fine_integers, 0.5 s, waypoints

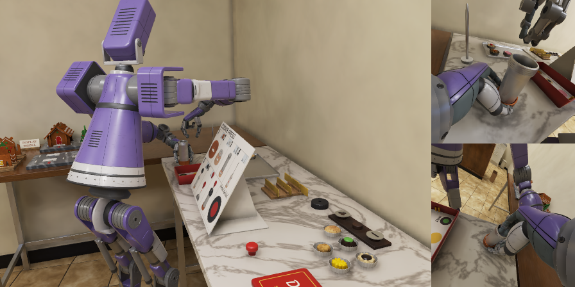R 436 -45 149, -1 2 -100, -42 91 2, 30, tips 15 24 124, 23 68 125, 7 69 125, -10 41 66. L 431 6 16, -63 -42 -65, -56 83 1, 34, tips 15 -13 124, 15 -78 125, 6 -45 64, -10 -42 57. Base. Camera -997 -921 559, 85 45 -26, 45 -89 -4
43587,-4541,14885,6693,-30689,-389,2989,1537,2370,12445,2336,6815,12547,678,6903,12523,-974,4054,6637,43105,584,1603,6756,-21911,3052,3364,1470,-1254,12429,1504,-7765,12530,620,-4471,6398,-1000,-4205,5703,0,0,0

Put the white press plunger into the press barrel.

45872,-11597,15988,20553,-23050,-835,1604,1542,2883,12449,2336,6383,12549,677,6393,12525,-974,4054,6537,43113,619,1626,6748,-21910,3062,1785,1565,-3798,11944,1738,-5300,12007,619,-4466,6239,-1000,-4305,5603,-15,-14,-1
